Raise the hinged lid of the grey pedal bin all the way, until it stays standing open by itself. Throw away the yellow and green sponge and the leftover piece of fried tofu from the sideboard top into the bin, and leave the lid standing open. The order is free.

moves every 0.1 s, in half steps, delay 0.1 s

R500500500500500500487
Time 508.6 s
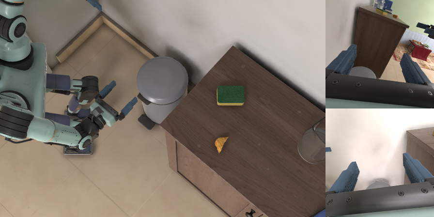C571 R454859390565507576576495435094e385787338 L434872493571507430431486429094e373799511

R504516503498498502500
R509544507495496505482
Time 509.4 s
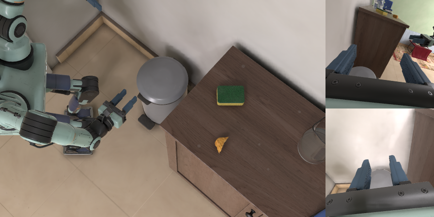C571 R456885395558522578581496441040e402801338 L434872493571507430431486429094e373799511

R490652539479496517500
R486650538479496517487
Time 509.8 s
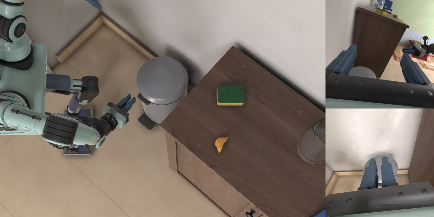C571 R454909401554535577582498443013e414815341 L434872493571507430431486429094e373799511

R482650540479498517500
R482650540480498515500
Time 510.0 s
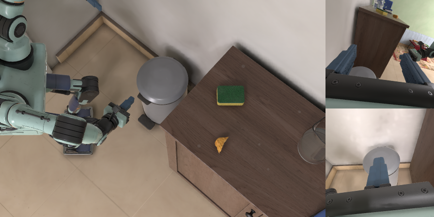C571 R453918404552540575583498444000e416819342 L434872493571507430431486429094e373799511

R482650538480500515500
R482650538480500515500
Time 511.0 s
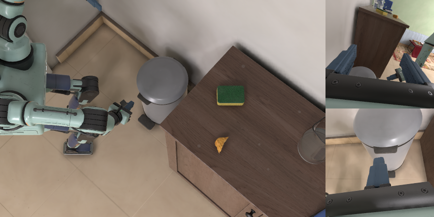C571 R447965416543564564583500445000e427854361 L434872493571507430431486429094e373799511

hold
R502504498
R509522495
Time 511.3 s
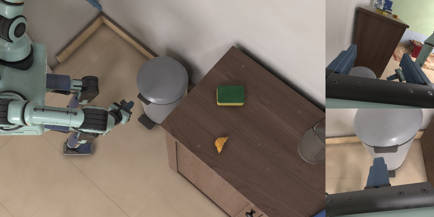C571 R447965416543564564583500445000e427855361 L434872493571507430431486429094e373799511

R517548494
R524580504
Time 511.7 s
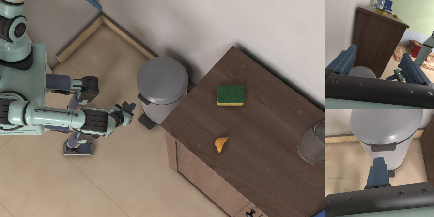C571 R449971416543564564583500445000e427860361 L434872493571507430431486429094e373799511

R533596535
R533572537500502500500
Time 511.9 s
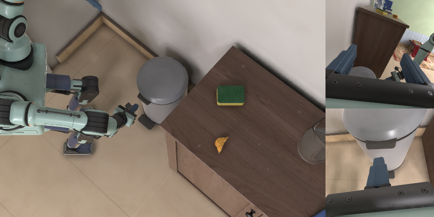C571 R452979418542564564583500445000e426869363 L434872493571507430431486429094e373799511

R531550535
R526522530
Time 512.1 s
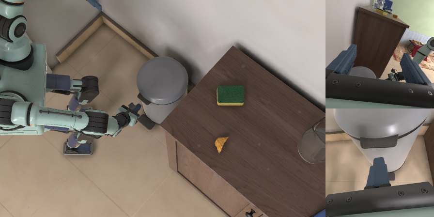C571 R454986421542564564583500445000e424876366 L434872493571507430431486429094e373799511

R521500523
R512478514
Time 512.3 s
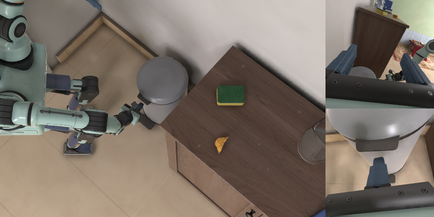C571 R457989424543564564583500444000e423879368 L434872493571507430431486429094e373799511

R509464507
R507454507
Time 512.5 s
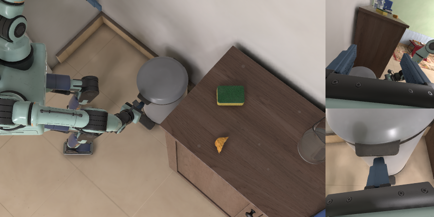C571 R458988425543564564583500444000e423878369 L434872493571507430431486429094e373799511

R509448509
R514430516
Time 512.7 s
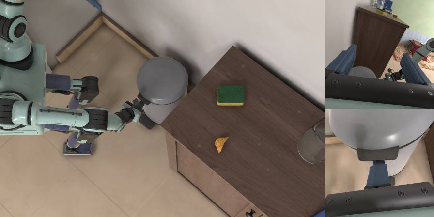C571 R458984425543564563583500444000e425873368 L434872493571507430431486429094e373799511

R519412523500502500500
R528390530
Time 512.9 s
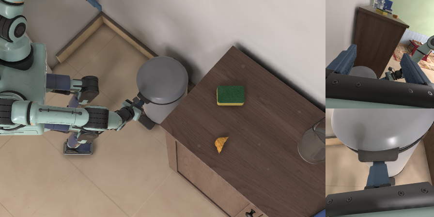C571 R459979426543565563583500444000e426868369 L434872493571507430431486429094e373799511

R533376539
R540368544498502500500
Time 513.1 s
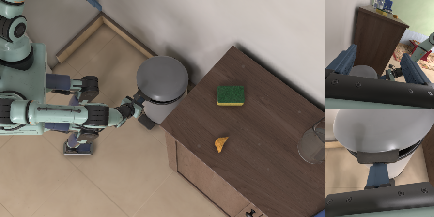C571 R460973427543565563582500443000e427864369 L434872493571507430431486429094e373799511

R546366555
R553370565498502502500
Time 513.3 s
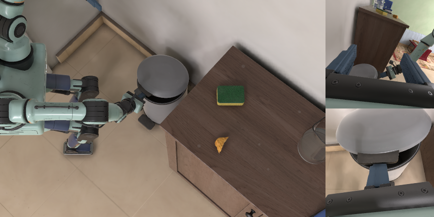C571 R463963430543565562582500443000e428854370 L434872492571507430431486429094e373799511

R560378572
R567386579500502502500
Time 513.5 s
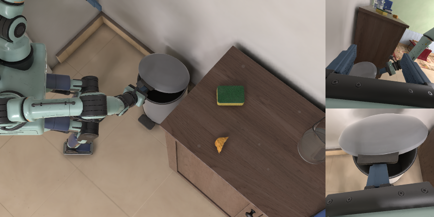C571 R467951435544566561582499442000e427841374 L434872492571507430431486429094e373799511

R572394584
R576404586500502502500
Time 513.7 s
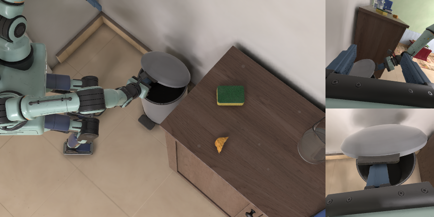C571 R473942441544566561581500442000e426837376 L434872493571507430431486429094e373799511

R580414591
R585428594498502500500
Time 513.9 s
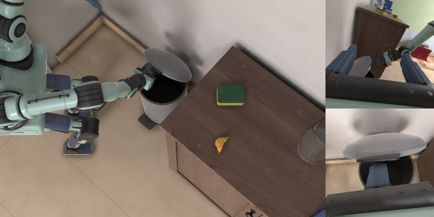C571 R477936446544566561581500442000e426835377 L434872493571507430431486429094e373799511

R587440596498502500500
R585456594498504500500
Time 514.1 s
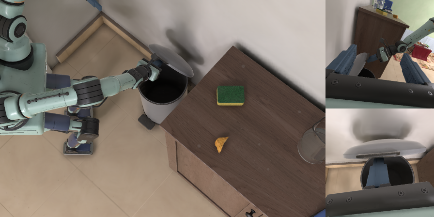C571 R485929455544567560581500441000e426836382 L434872493571507430431486429094e373799511

R580468589
R570480575
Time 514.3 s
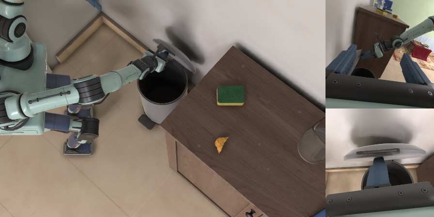C571 R492925463544567560581500441000e426841385 L434872493571507430431486429094e373799511

R558488561
R544494545
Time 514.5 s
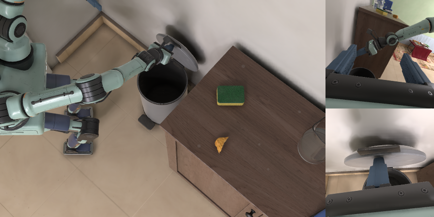C571 R496924468544567560580500441000e426845387 L434872493571507430431486429094e373799511

R532498531
R519500519
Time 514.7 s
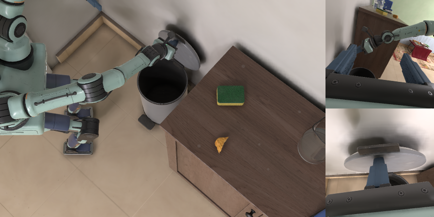C571 R500923472544567559580500440000e425851390 L434872493571507430431486429094e373799511

hold
hold
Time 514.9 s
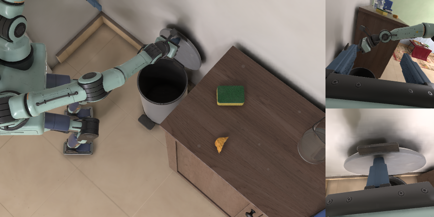C571 R502923474545567559580500440000e425855393 L434872493571507430431486429094e373799511

hold
hold
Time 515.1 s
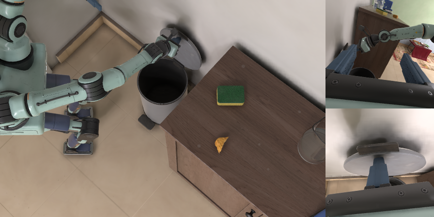C571 R502923474545567559580500440000e424856393 L434872493571507430431486429094e373799511

R502480484495506503500
R505456466491512509500
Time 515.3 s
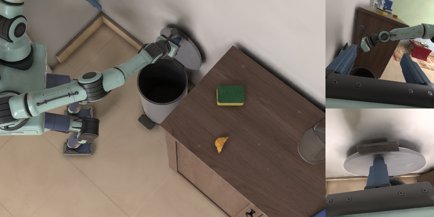C571 R502923474545567559580500440000e424855393 L434872493571507430431486429094e373799511

R508422445484520514500
R509402428479526517513e493378493
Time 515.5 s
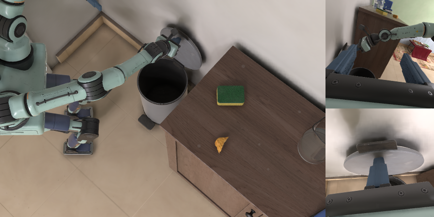C571 R503920472545569556578500438000e425848392 L434872493571507430431486429094e373799511

R510388419479528519500e485376490
R511382415479530519514e482388487
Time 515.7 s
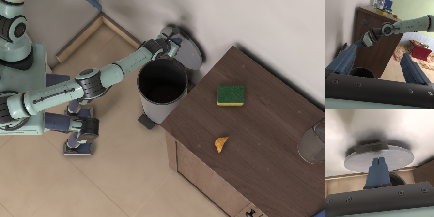C571 R503914468545573551575500434013e424844392 L434872493571507430431486429094e373799511

R511380413483530518500e481402481
R509378414485530518514
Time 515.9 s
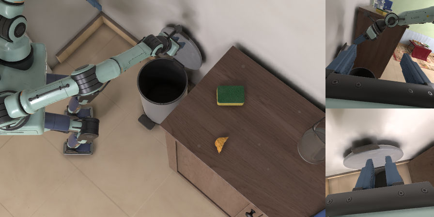C571 R504903460545579542568500427027e422830390 L434872493571507430431486429094e373799511

R511378415488530514500
R513378413490532513513
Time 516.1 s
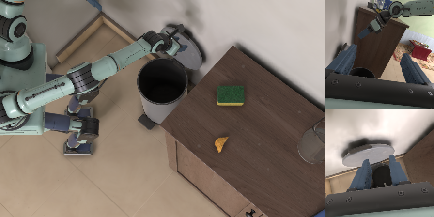C571 R505893453545582535562500421041e421824388 L434872493571507430431486429094e373800511

R517380412493532507500
R521382410497532504513
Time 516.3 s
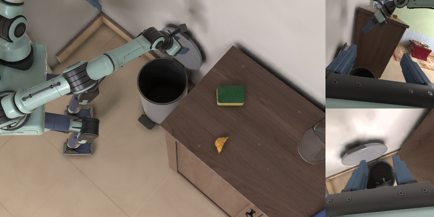C571 R506886448545584530557500418054e420821387 L434872493571507430431486429094e373800511

R526388405500532500500
R533392400501532496514
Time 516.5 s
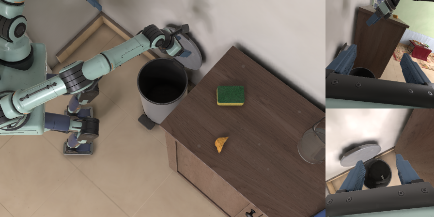C571 R508875439546585524548499412067e418815384 L434872493571507430431486429094e373799511

R542402393503534490500
R549408390504534484513
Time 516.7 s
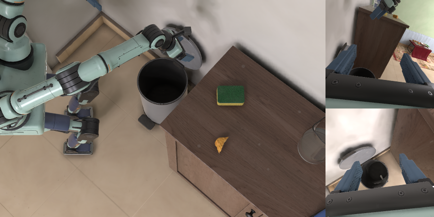C571 R510866431549585520540499408081e417811381 L434872493571507430431486429094e373799511

R558422383507534479500
R566434380508534475500
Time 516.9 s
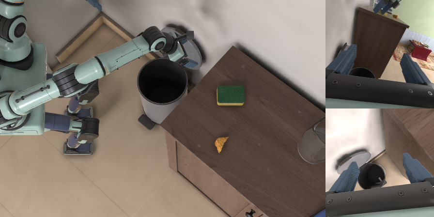C571 R513861425553583518533499406094e416810379 L434872493571507430431486429094e373799511

R575448376506534471500
R581458375507532467500e498492471
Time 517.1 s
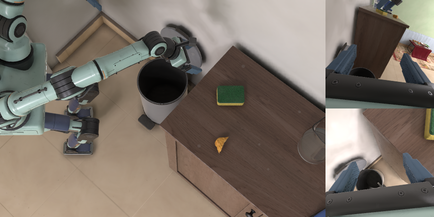C571 R518855416559579514524499403094e415808376 L434872493571507430431486429094e373799511

R584466373506532462500e502498476
R583472379504530460500
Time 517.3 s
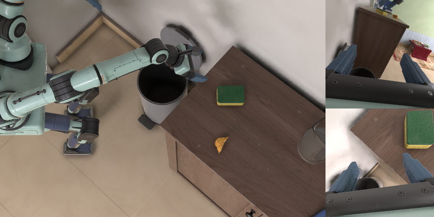C571 R526851404569572509513500401094e415807372 L434872493571507430431486429094e373799511

R572480397503524464500
R556486419500518472500
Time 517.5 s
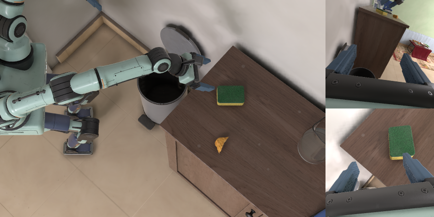C571 R532849394576564504505500400094e416808371 L434872493571507430431486429094e373799511

R536490451501512482500
R518494474
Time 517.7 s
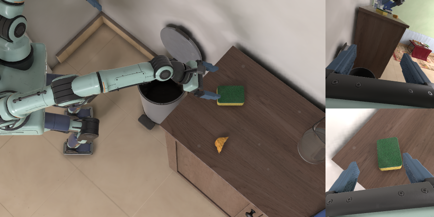C571 R537848388581558500500500400094e416809370 L434872493571507430431486429094e373799511

hold
hold
